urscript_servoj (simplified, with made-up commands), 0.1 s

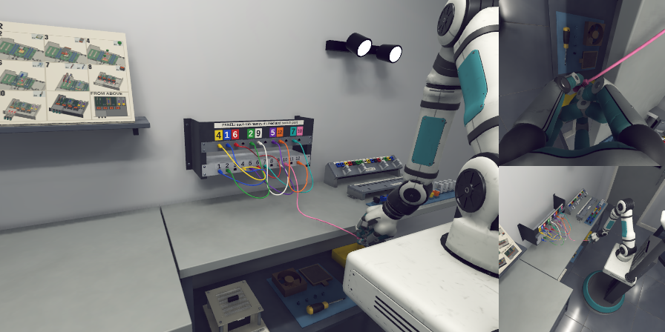R joints 35 31 141 -59 -26 72, 442 -155 844, 51 10 -86, 61 -74 28, 6, tips 0 -9 149, -14 4 114, 4 8 146, -8 12 148, 21 7 89. Torso joints 703. Base. Camera -106 509 1308, 88 -40 -27, -41 -91 2
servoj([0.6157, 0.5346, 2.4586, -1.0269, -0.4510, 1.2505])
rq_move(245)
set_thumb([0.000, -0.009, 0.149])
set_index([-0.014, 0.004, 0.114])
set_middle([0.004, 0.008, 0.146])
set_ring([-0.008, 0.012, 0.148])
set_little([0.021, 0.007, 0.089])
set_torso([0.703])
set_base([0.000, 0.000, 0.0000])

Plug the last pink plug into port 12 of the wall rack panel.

servoj([0.5598, 0.4833, 2.4617, -0.9887, -0.3412, 1.2342])
rq_move(255)
set_thumb([0.000, 0.011, 0.136])
set_index([-0.019, 0.006, 0.107])
set_middle([-0.003, -0.004, 0.137])
set_ring([0.000, 0.000, 0.140])
set_little([0.020, 0.006, 0.093])
set_base([0.000, 0.000, 0.0004])
